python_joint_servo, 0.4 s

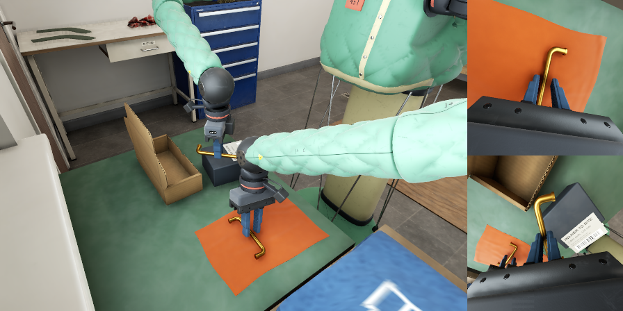R joints 86 34 -109 115 77 -73 -52, 635 -49 878, 0 0 -100, -70 -72 0, 10. L joints 87 34 -124 111 59 -72 -4, 668 161 772, 18 25 -95, 98 -7 17, 24. Torso joints 747. Base. Camera 974 514 1374, -45 -65 -61, -83 56 1
right.servo_j([1.496, 0.592, -1.897, 2.008, 1.345, -1.269, -0.909])
right.gripper.move(0.010)
left.servo_j([1.519, 0.592, -2.171, 1.939, 1.036, -1.250, -0.066])
left.gripper.move(0.024)
torso.move(0.747)
base.move(0.000, 0.000, 0.000)

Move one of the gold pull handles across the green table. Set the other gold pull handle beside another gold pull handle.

right.servo_j([1.443, 0.404, -1.839, 1.846, 1.360, -1.298, -0.509])
right.gripper.move(0.000)
left.servo_j([1.581, 0.710, -2.134, 1.913, 1.185, -1.172, -0.272])
left.gripper.move(0.030)
